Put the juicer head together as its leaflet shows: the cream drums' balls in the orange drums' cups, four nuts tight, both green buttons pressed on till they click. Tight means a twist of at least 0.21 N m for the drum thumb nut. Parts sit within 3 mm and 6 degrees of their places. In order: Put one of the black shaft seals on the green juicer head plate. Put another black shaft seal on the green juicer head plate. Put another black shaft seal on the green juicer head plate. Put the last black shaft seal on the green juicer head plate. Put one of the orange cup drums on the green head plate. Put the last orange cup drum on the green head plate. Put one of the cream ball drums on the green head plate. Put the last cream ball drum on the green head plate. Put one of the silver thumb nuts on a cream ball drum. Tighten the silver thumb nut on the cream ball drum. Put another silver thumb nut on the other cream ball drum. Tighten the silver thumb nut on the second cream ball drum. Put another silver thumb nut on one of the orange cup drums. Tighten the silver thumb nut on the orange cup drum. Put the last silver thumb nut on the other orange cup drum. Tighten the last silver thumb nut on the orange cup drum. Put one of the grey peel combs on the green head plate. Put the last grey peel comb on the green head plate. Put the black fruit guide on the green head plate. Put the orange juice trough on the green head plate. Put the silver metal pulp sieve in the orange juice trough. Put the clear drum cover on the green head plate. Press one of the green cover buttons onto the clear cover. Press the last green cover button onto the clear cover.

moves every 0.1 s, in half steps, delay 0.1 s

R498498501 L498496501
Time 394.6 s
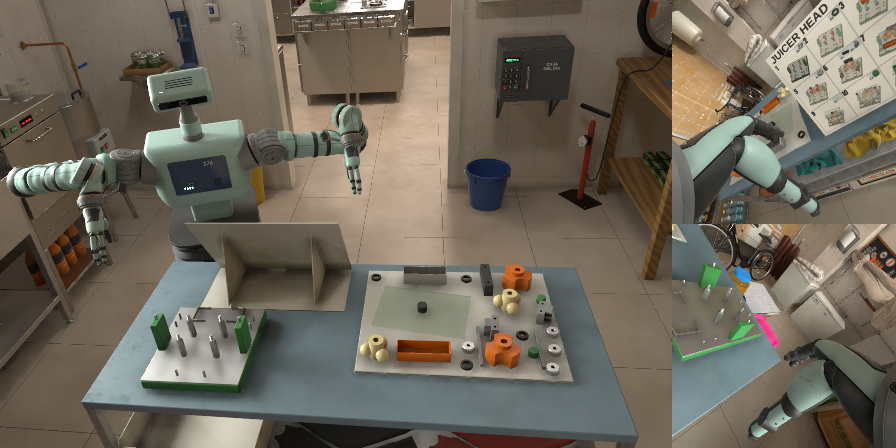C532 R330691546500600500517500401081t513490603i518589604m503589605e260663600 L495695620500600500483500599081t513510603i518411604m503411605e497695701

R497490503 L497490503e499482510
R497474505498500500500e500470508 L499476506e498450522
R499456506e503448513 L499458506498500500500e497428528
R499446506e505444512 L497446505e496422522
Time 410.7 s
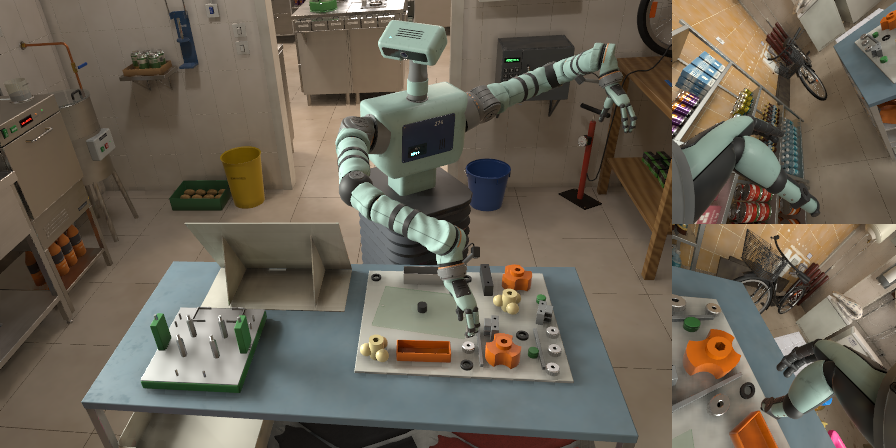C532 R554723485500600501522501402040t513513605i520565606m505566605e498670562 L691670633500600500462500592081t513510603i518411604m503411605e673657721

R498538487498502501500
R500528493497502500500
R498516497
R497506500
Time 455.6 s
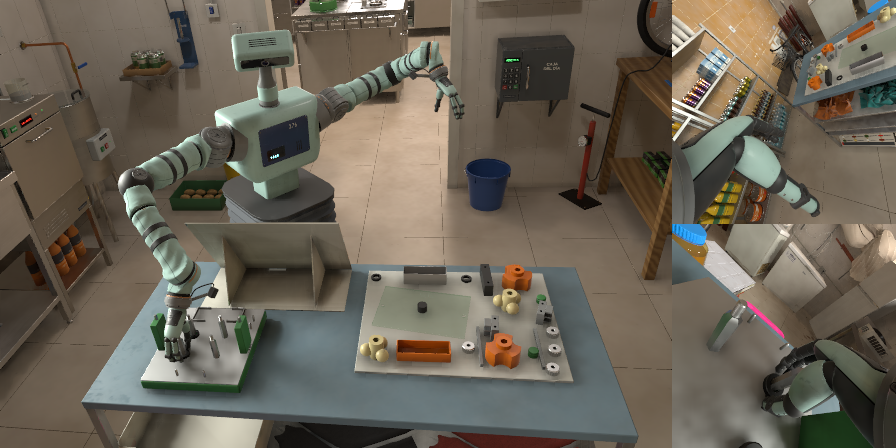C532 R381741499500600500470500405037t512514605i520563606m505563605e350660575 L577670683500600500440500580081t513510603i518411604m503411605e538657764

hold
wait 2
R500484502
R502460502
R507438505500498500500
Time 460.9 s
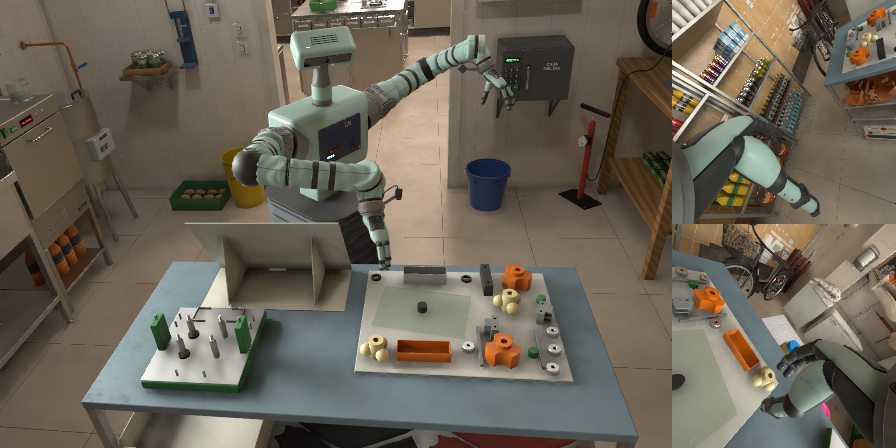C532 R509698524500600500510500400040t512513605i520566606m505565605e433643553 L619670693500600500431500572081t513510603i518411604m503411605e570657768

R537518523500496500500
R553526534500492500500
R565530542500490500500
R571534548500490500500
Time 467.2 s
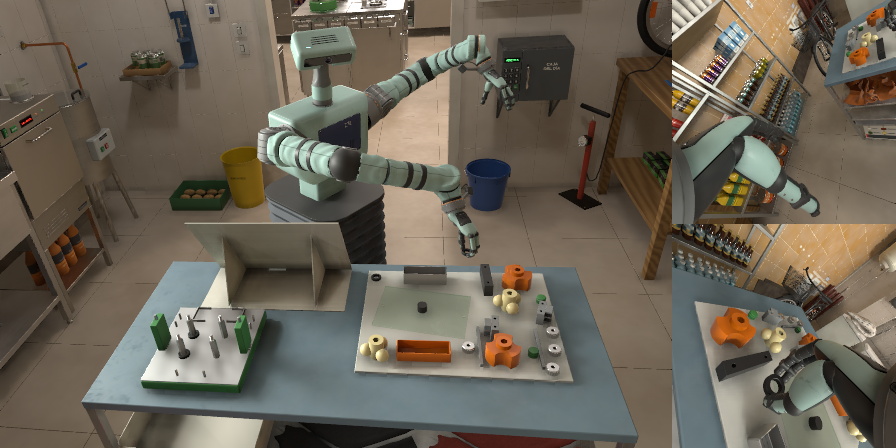C532 R570723562500600500537500407025t513518605i520556606m505556605e491656572 L619670693500600500431500572081t513510603i518411604m503411605e570657768

R498482501
hold
hold
hold
R496498499 B498498500
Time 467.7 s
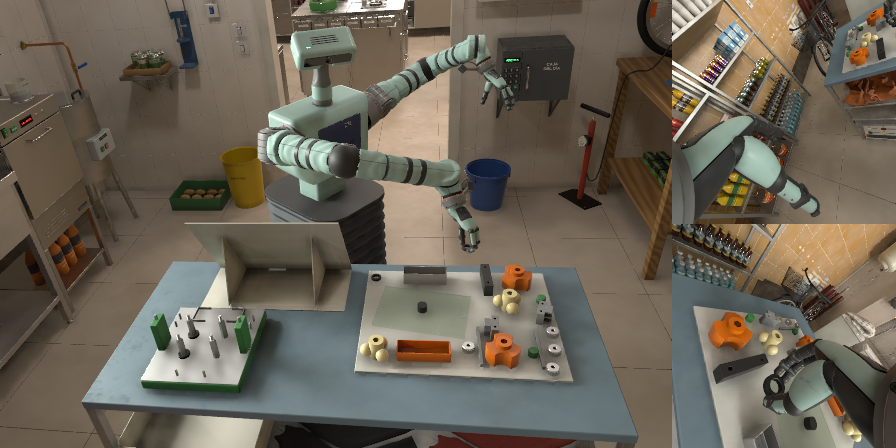C532 R570720562500600500537500407025t513518605i520556606m505556605e490653572 L619670693500600500431500572081t513510603i518411604m503411605e570657768

B491493500
B481487500
B472480500
B464473500
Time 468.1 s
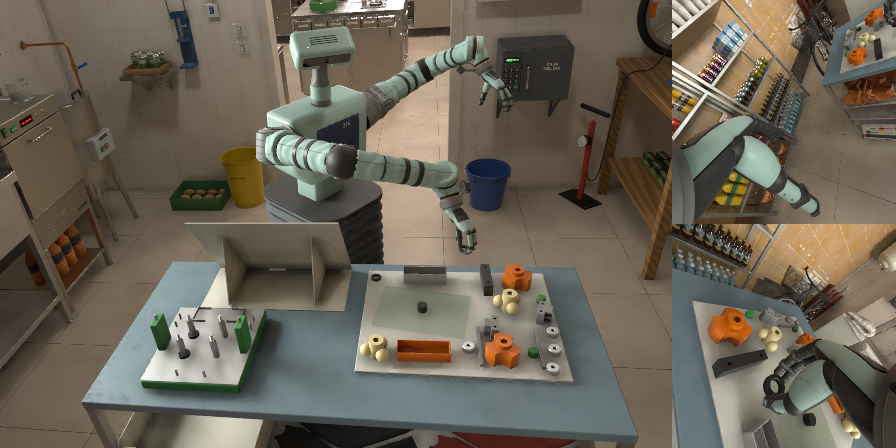C532 R567721563499600500537500407025t513518605i520556606m505556605e485653573 L616671693499600500431500572081t513510603i518411604m503411605e565657769

B457468500
B453465500
B450463500
B449462500
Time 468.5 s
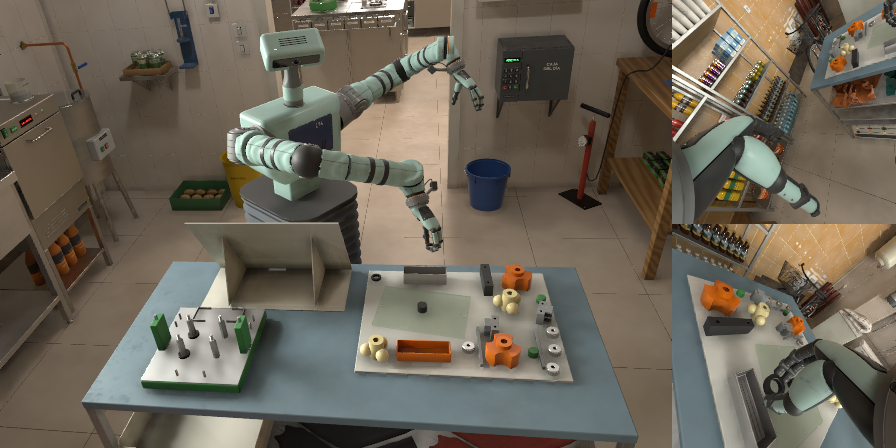C532 R543720567500600500537500407025t513518605i520556606m505556605e463653576 L591669698500600500431500572081t513510603i518411604m503411605e543657773

B450463500
B453466500
B458469500
B465474500
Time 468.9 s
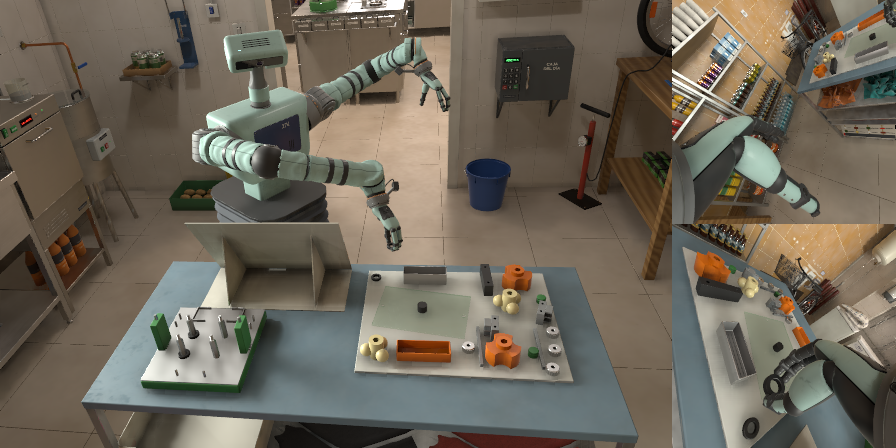C532 R519720571500600500537500407025t513518605i520556606m505556605e437653582 L568670702500600500431500572081t513510603i518411604m503411605e516657777

B473480500
B482487500
hold
hold
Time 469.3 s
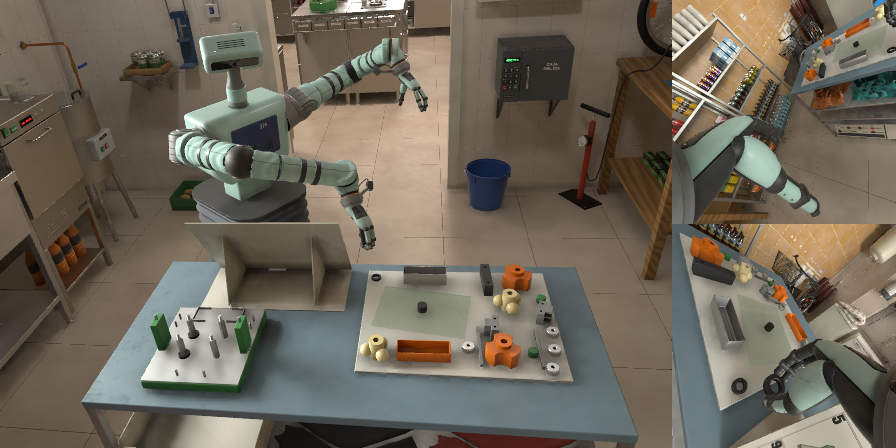C532 R500719574501600500537500407025t513518605i520556606m505556605e422654584 L549669705501600500431501572081t513510603i518411604m503411605e501657780

hold
hold
hold
hold
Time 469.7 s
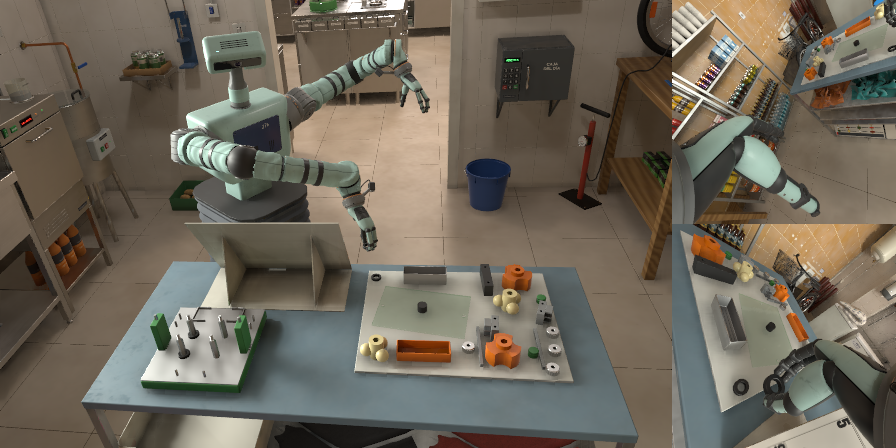C532 R502721574500600500537500407025t513518605i520556606m505556605e422654584 L551670705500600500431500572081t513510603i518411604m503411605e501657780

hold
hold
hold
hold
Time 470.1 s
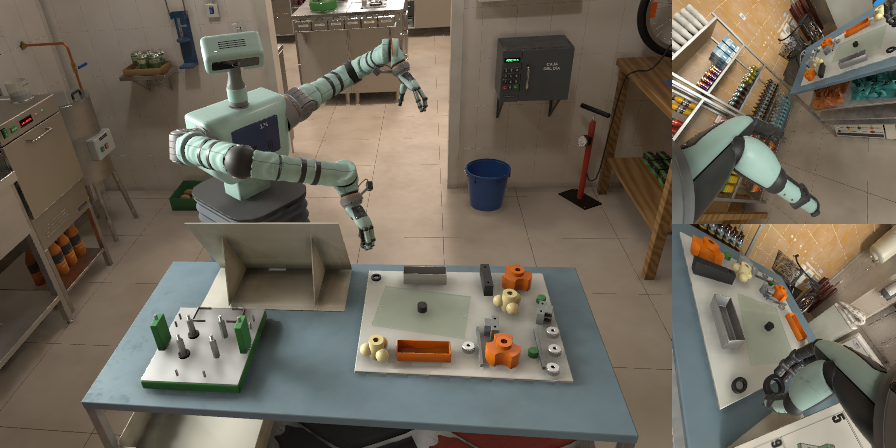C532 R501720574500600500537500407025t513518605i520556606m505556605e421653584 L549669705500600500431500572081t513510603i518411604m503411605e501657780

R496470499
R493442494500502500500
R492422483500504500500
R492412471501504498500
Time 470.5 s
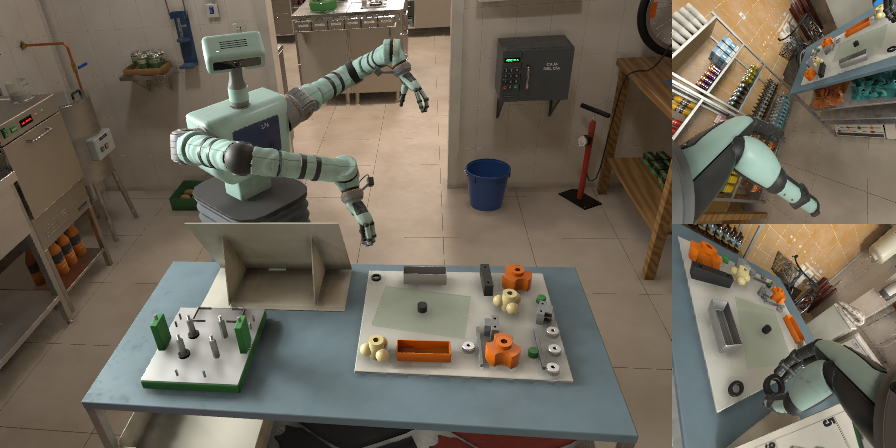C532 R501714573500600500536500407025t513518605i520556606m505556605e421650584 L550670705500600500431500572081t513510603i518411604m503411605e501657780

R489418445501506498500
R488432421500506500500
R486454406500504500500
R484474399498504499500
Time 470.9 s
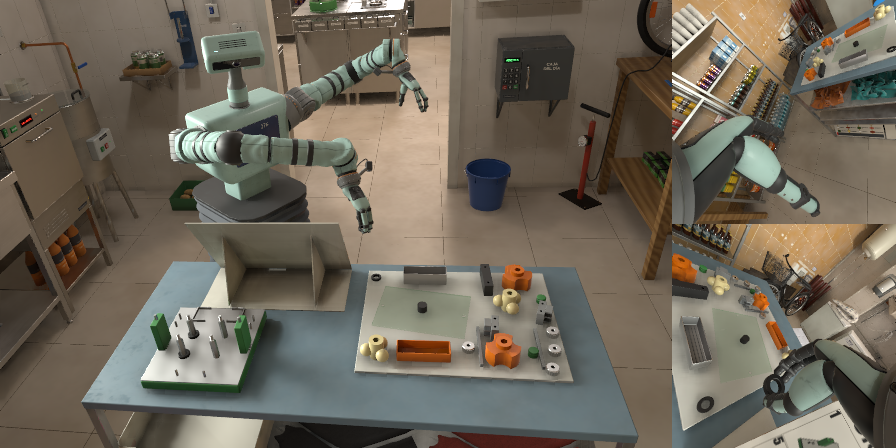C532 R500697562501600500533500405025t513518605i520556606m505556605e417642583 L550670705500600500431500572081t513510603i518411604m503411605e501657780

R483488395498504499500
R481496394499506498500
R476500395499506498500
R470500397498504499500
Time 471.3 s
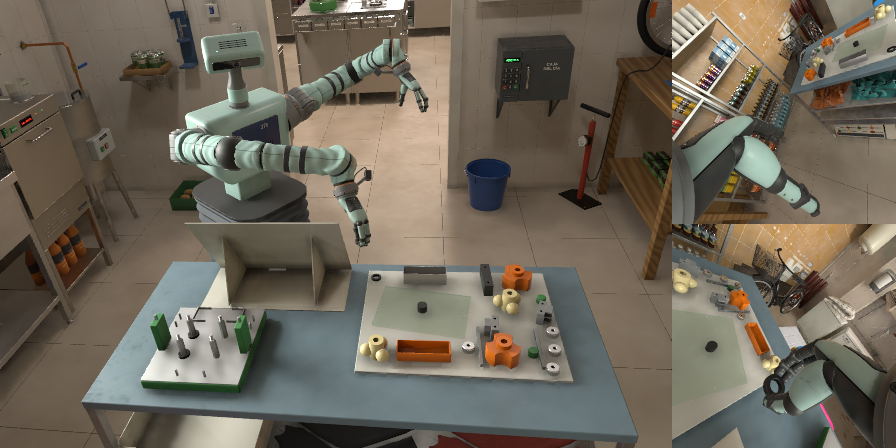C532 R497694539501600501529500404025t513518605i520556606m505556605e417646582 L550670705500600500431500572081t513510603i518411604m503411605e501657780

R453504405498504499500
R437510415498506499500
R421512427498506499500
R409512442498504499500
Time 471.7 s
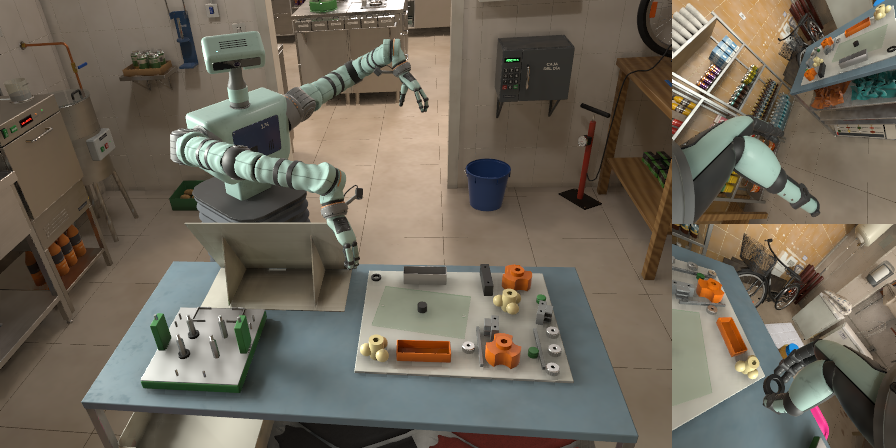C532 R490695520501600501526501404025t513518605i520556606m505556605e419653582 L550670705500600500431500572081t513510603i518411604m503411605e501657780

R397516462499504498500
R393518475499506498500e382488447
R392516483
R394516486
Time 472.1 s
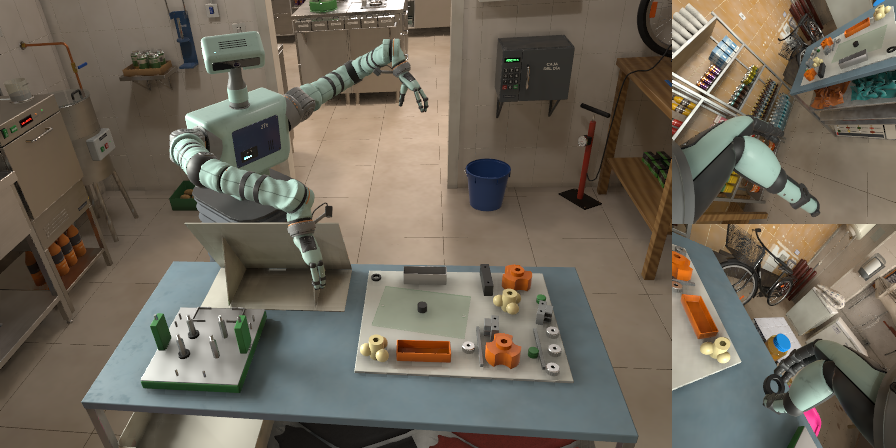C532 R470699508502600499523499403025t513518605i520556606m505556605e396650568 L550670705500600500431500572081t513510603i518411604m503411605e501657780

R394520486
R394520484
R392518483
R392518483
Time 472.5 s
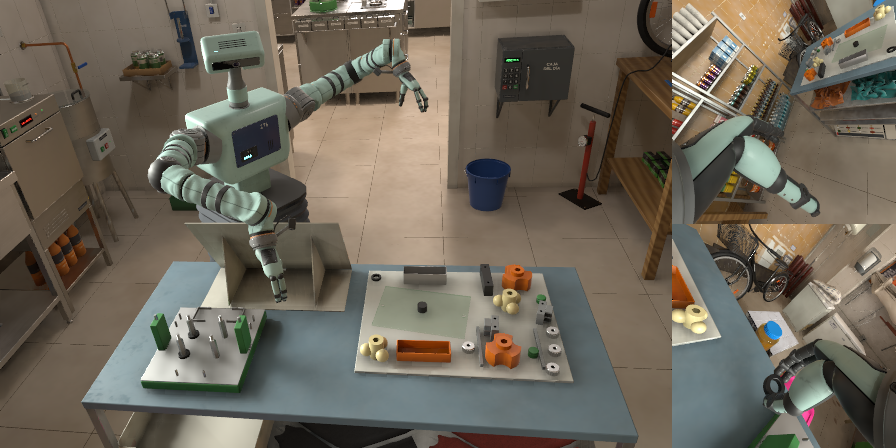C532 R444704504502600499522498402025t513518605i520556606m505556605e374649564 L550670705500600500431500572081t513510603i518411604m503411605e501657780

R394520486
R396520486
R400522485
R408528486
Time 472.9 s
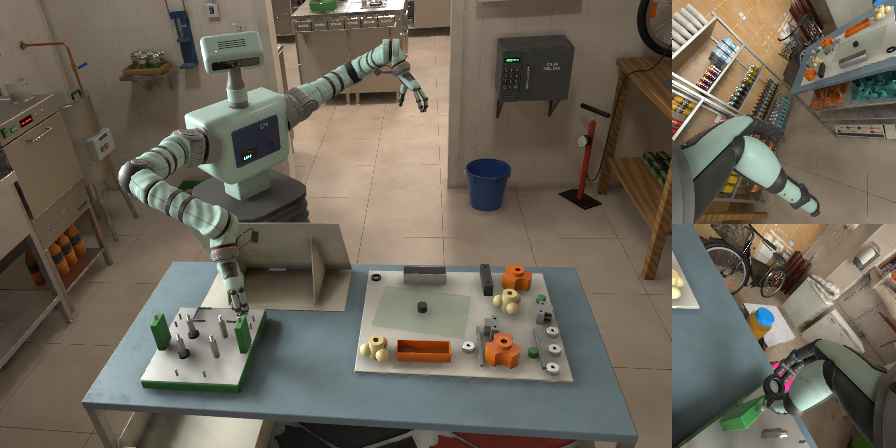C532 R421709500502600499522498402025t513518605i520556606m505556605e355649565 L550670705500600500431500572081t513510603i518411604m503411605e501657780

R426532489502500501500
R444534492
R466534496
R482528499
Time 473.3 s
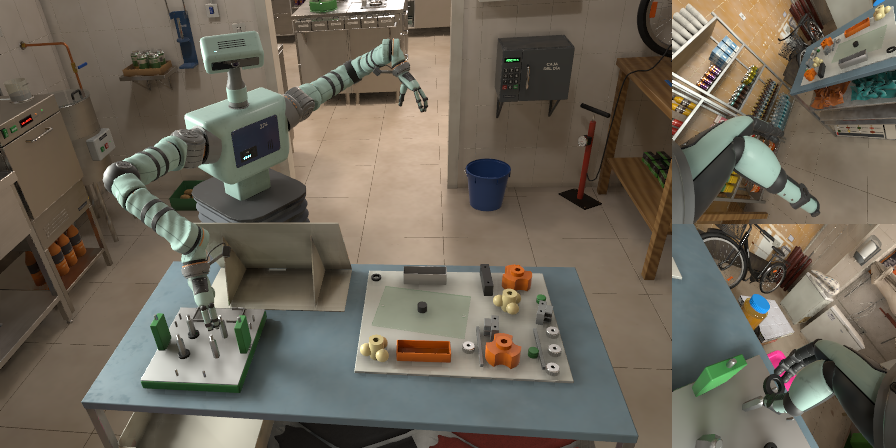C532 R405717497502600500522499402025t513518605i520556606m505556605e345651567 L549670705500600500431500572081t513510603i518411604m503411605e501657780

R494518500
R498508501
hold
hold
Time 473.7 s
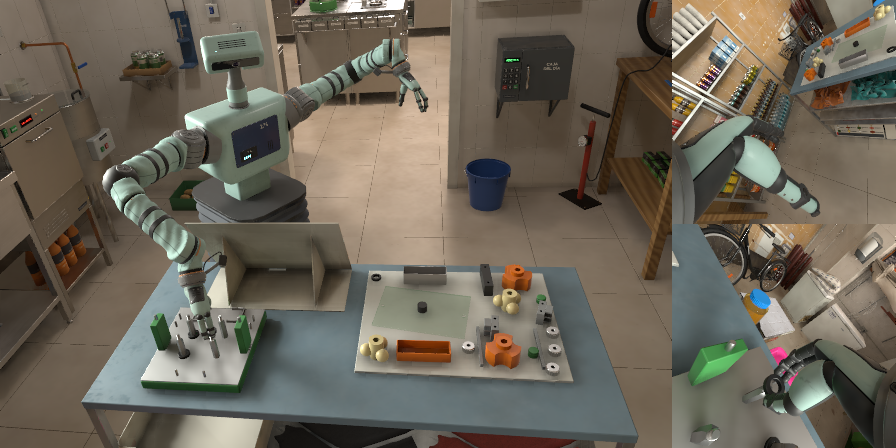C532 R403721496502600500522500402025t513518605i520556606m505556605e345653567 L550670705500600500431500572081t513510603i518411604m503411605e501657780

hold
hold
R499496502
R501496502
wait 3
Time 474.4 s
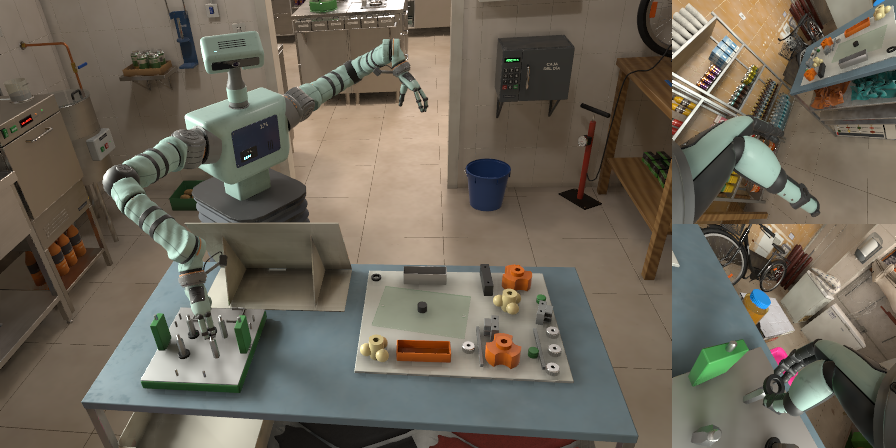C532 R403721497502600500522499402025t513518605i520556606m505556605e345653567 L550670705500600500431500572081t513510603i518411604m503411605e501657780

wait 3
R496502501501500498500
R494508498501500496500
R494512498501500496500
R498514501
R499514502
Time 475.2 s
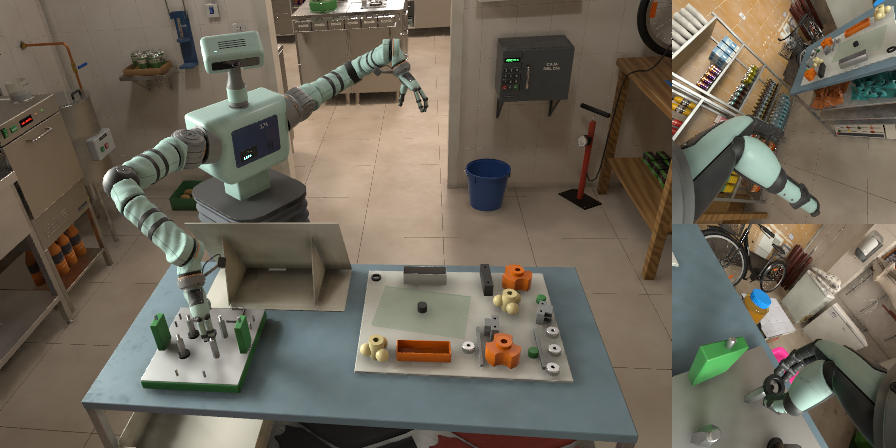C532 R402723496504600501522500402025t513518605i520556606m505556605e345654567 L550670705500600500431500572081t513510603i518411604m503411605e501657780

R499514502
R499514502
R498516501
R498518501
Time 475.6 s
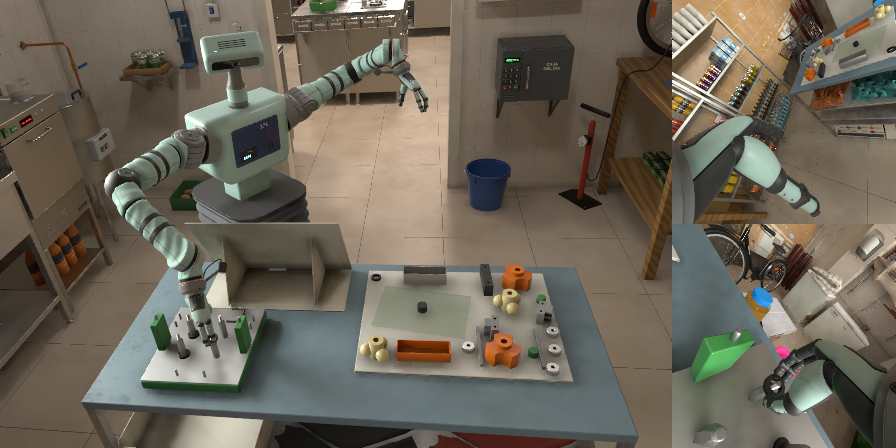C532 R402727496504600501522500402025t513518605i520556606m505556605e345656566 L550670705500600500431500572081t513510603i518411604m503411605e501657780

R498522501
R498528501
R499532502
R499530502
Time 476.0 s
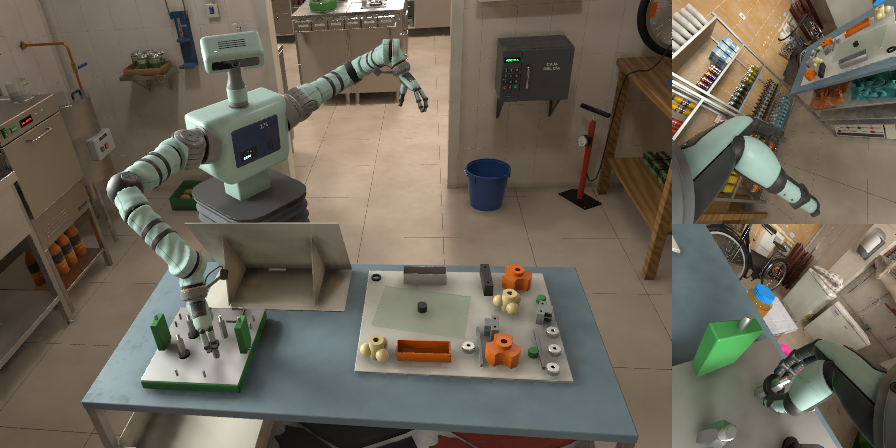C532 R402733496504600501522500402025t513518605i520556606m505556605e346658566 L550670705500600500431500572081t513510603i518411604m503411605e501657780

R499526502
R499520502
R498514501
R498506501
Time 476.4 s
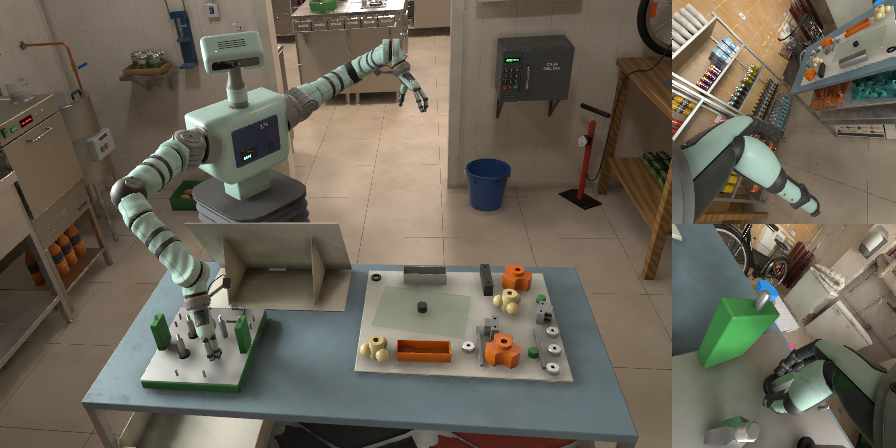C532 R402739496504600501522500402025t513518605i520556606m505556605e348662565 L550670705500600500431500572081t513510603i518411604m503411605e501657780

R499502502
R499500502
hold
hold
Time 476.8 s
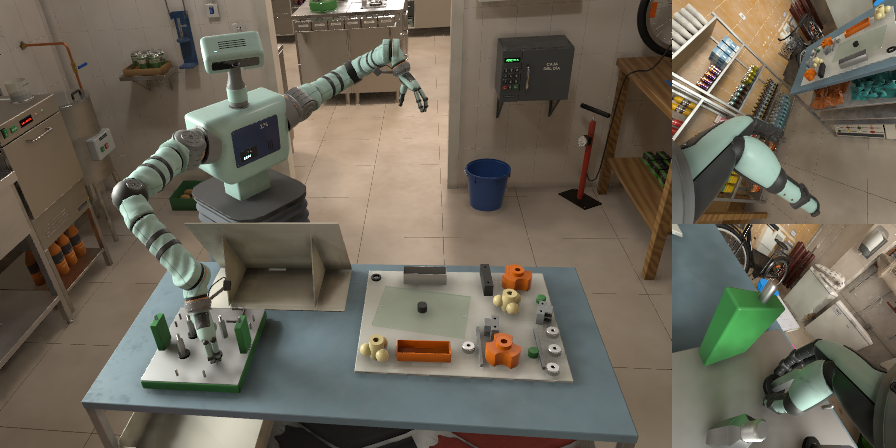C532 R402741496504600501522500402025t513518605i520556606m505556605e348663565 L550670705500600500431500572081t513510603i518411604m503411605e501657780

Rt499502499m500499500
Rt500501500i500499500
Rt500499500i500501500m500501500
Ri500502500m500501500
Rt500498500i500503500m500502500
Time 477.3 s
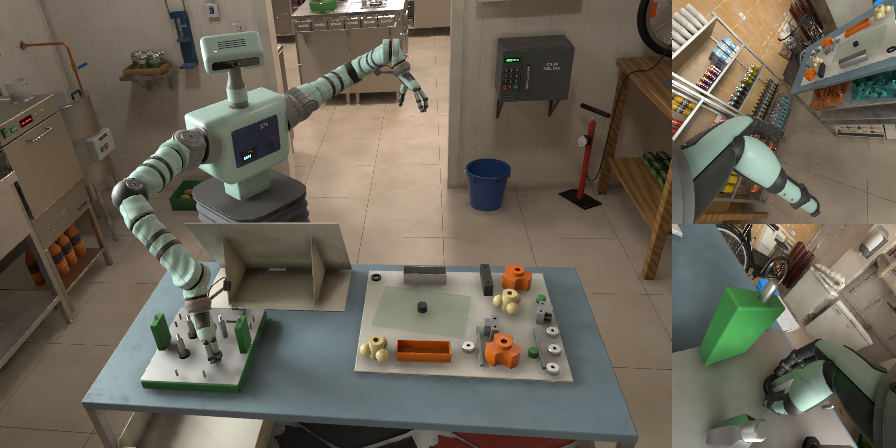C532 R402741496504600501522500402026t512517605i520556606m505556605e348663565 L550670705500600500431500572081t513510603i518411604m503411605e501657780

Rt500497500i500503500m500503500
Rt500494500i500507500m500507500
Rt500496500i500507500m500508500
Rt501498500
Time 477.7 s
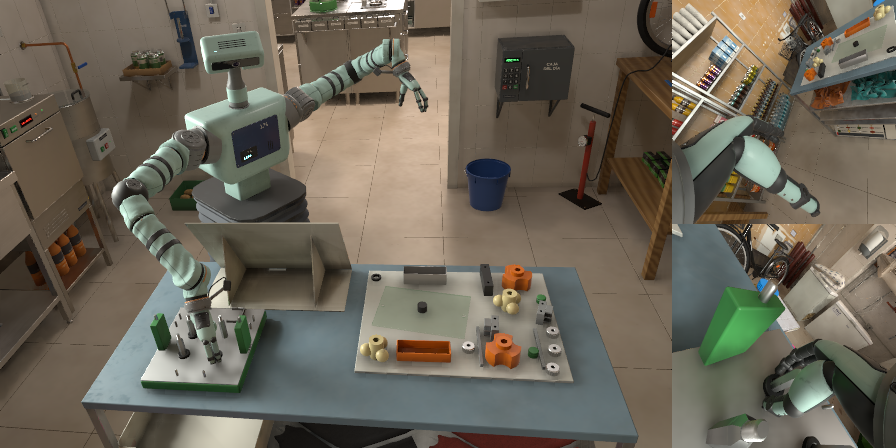C532 R402741496504600501522500402031t512515605i520560606m505559605e348663565 L550670705500600500431500572081t513510603i518411604m503411605e501657780

hold
R498494501t500501500
R498472501t500501500
R499444502
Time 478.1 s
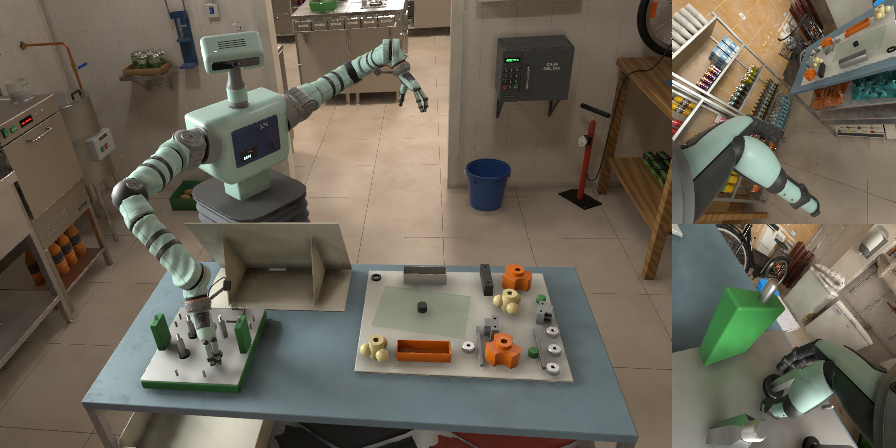C532 R402741496504600501522500402041t513512605i520566606m505566605e348663565 L550670705500600500431500572081t513510603i518411604m503411605e501657780

R499420502
R498404501
R499394502
R501390502500498500500
